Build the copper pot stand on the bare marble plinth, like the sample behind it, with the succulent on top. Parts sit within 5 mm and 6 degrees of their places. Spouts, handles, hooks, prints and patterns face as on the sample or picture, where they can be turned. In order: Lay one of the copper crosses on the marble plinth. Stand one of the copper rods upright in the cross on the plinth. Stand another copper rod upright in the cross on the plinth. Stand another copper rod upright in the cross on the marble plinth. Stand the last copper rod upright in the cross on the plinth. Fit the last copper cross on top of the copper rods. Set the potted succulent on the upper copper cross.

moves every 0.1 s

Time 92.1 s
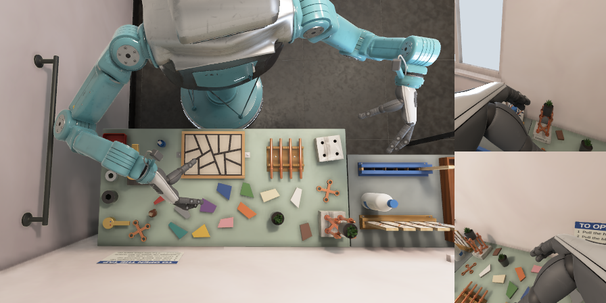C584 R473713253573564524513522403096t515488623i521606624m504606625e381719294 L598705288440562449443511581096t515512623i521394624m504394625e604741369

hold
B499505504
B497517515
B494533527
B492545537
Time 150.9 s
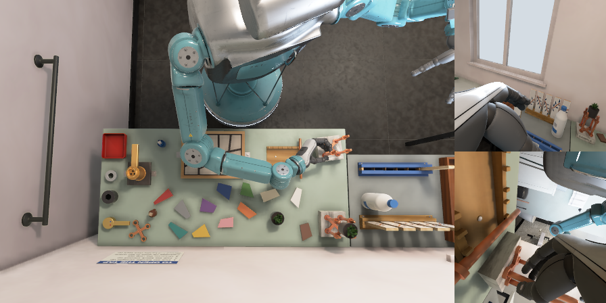C584 R582764279587547488516496599014t515532624i521562626m504561625e471740280 L639705321449561440430511570096t515512623i521394624m504394625e637743399

R493493501t500496500i500503499m501504500e491495495
R485485502t500498500i500502499m501503500
R478478503t500496500i500504500m500504500
R476477503502500501500
R482483502507503503500
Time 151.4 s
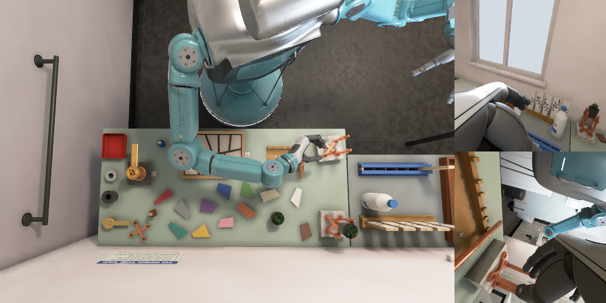C584 R573755280587549488517495598023t515528624i521566626m504566625e462737277 L639705321449561440430511570096t515512623i521394624m504394625e638743399

R490491500512506505500
R494496499515507507500
R494498497515507508500
R494499497515508508500e494495498
R493501497516508507500e493495499
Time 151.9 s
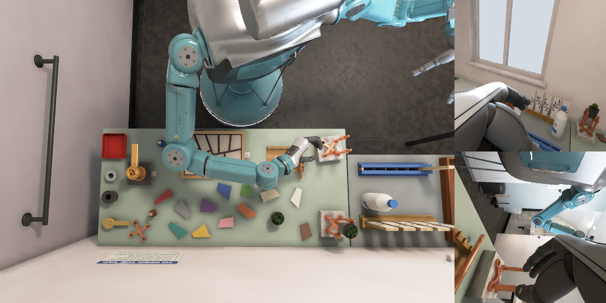C584 R569753279578562491532472591023t515528624i521566626m504566625e458735276 L639705321449561440430511570096t515512623i521394624m504394625e638743399

R492502496516508507500
R492502496515508507500
R493503496515508507500
R493503495515508508500
R492504495515508508500
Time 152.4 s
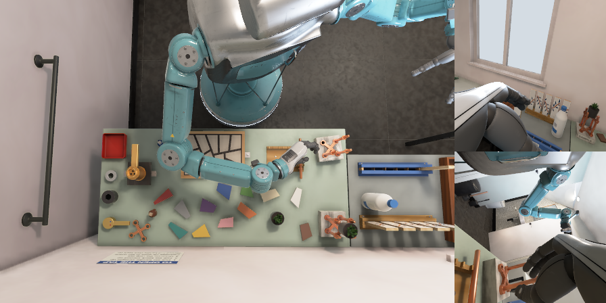C584 R565755277568573500550454574023t515528624i521566626m504566625e454733276 L639705321449561440430511570096t515512623i521394624m504394625e637743399

R492504495515507507500
R493506495516507507500
R493506495516508508500
R493507495515508508500e494496499
R494506495515508507500e494496499
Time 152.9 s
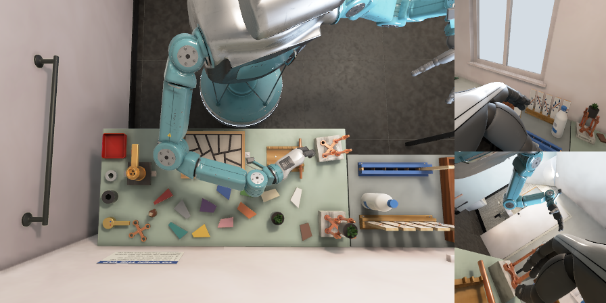C584 R560759275558580513565444551023t515528624i521566626m504566625e451733277 L639705321449561440430511570096t515512623i521394624m504394625e637743399

R494506495515508507500
R494507495515508508500
R495507496515508508500
R496507496515508507500
R497507497515508507500
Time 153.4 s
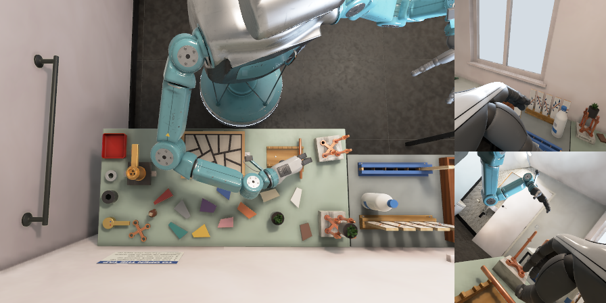C584 R557762274551582528579443524023t515528624i521566626m504566625e449732277 L639705321449561440430511570096t515512623i521394624m504394625e638743399

R498508497515508507500
R499507498515507507500
R499506499514507507500e500496498
R500506500510505505500e500496498
R501506501506503503500
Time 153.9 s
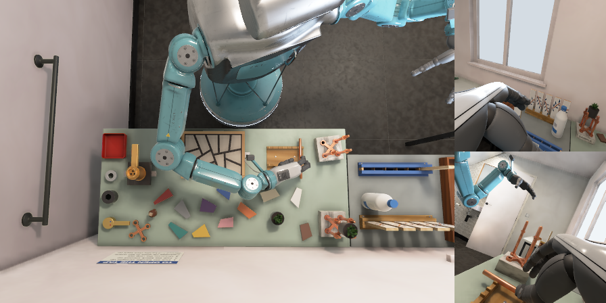C584 R557766274546579541586449502023t515528624i521566626m504566625e449731277 L639705321449562440430511570096t515512623i521394624m504394625e637743399

R501505501503502502500
hold
R500500500500500500500
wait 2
R504506504
R507512507t500503500i500497500m500497500
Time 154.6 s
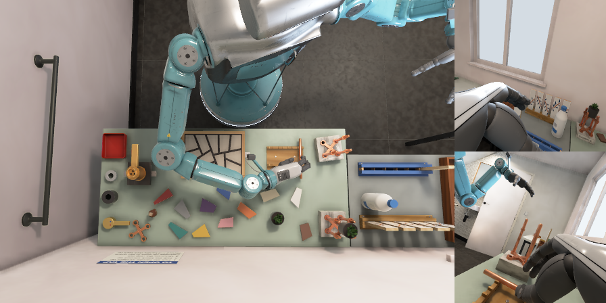C584 R558767274545579542587450500023t515528624i521566626m504566625e450732277 L639705321449562440430511570096t515512623i521394624m504394625e637743399

R509515508500499500500t501504499i500497499m500498499
R509514508t500502500i500497500m500498500
R507513507t500502500i500498500m500499500
R506510506t500505499i500496499m500498500
Rt500499500i500499500m500499500
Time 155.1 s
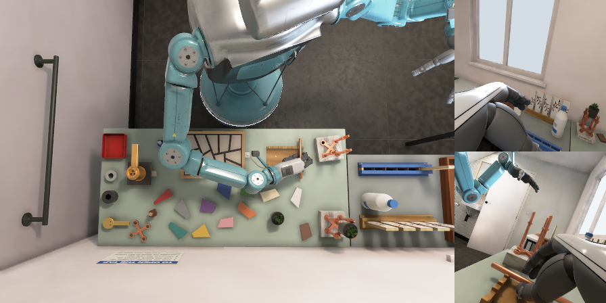C584 R562774278545578543587450500015t515532624i521561625m504563625e454737278 L639705321449562440430511570096t515512623i521394624m504394625e637743399

R501502501t500499500i500501500
Rt500498501
Rt500503501i500496500m500495500
hold
Rt500505500i500495500m500495500
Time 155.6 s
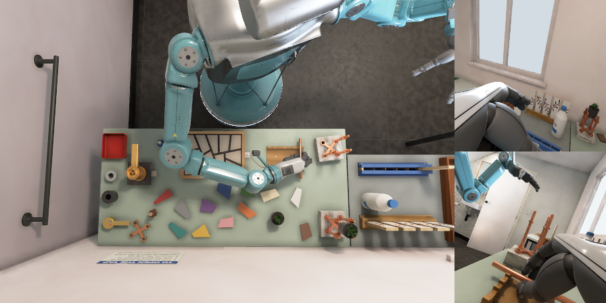C584 R562775278545579543587450500010t515534625i521558625m504558625e454737279 L639705321449562440430511570096t515512623i521394624m504394625e637743399

Rt500506500i500495500m500495500
Rt500505500i500495500m500495500
Rt500502499i500499499m500499499
Rt500506497i500497498m500499498
Rt501510496i499495497m501498498
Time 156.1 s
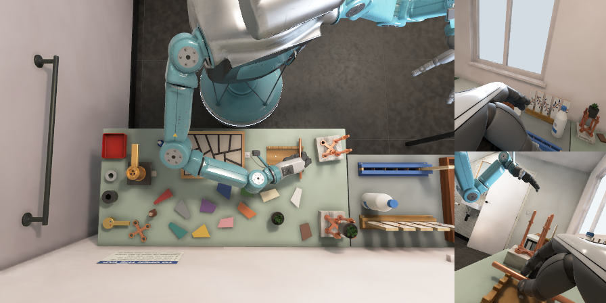C584 R562775278545579543587450500006t515536624i521556625m504556625e454737278 L639705321449562440430511570096t515512623i521394624m504394625e637743399

Rt501511496i499494498m501497499
hold
Rt501510497
Ri500493498m500496498
hold
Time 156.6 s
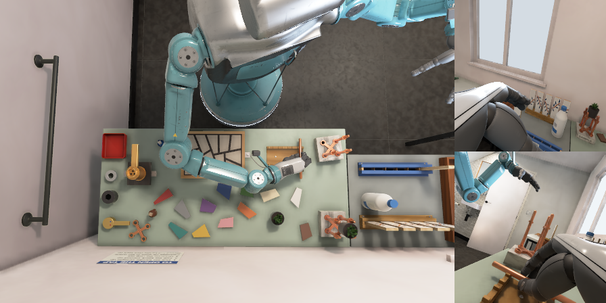C584 R562775278545579543587450500005t515537624i521556625m505556625e454737279 L639705321449561440430511570096t515512623i521394624m504394625e637743399

R500498500
R500490500
R500481500499499499500
R500478501496497497500
R501479501492495495500e498492495
